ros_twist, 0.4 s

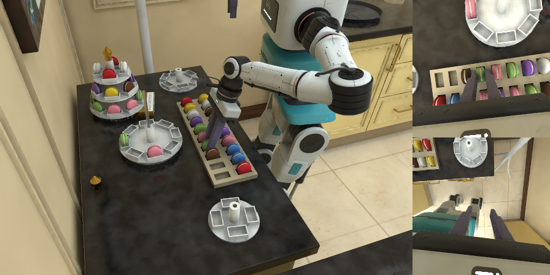R 240 -179 249, 0 0 -100, 0 -100 0, 50. L 387 346 33, 30 7 -95, 21 -98 -1, 21. Base. Camera 472 1120 707, -7 -76 -64, -99 10 -1

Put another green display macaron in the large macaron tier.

right_twist: {linear: {x: 0.000, y: 0.000, z: 0.000}, angular: {x: 0.00, y: 0.00, z: 0.00}}
right_gripper: {position: 0.050}
left_twist: {linear: {x: 0.023, y: 0.004, z: 0.115}, angular: {x: 0.00, y: 0.00, z: -0.09}}
left_gripper: {position: 0.015}
cmd_vel: {linear: {x: 0.000, y: 0.000}, angular: {z: 0.000}}
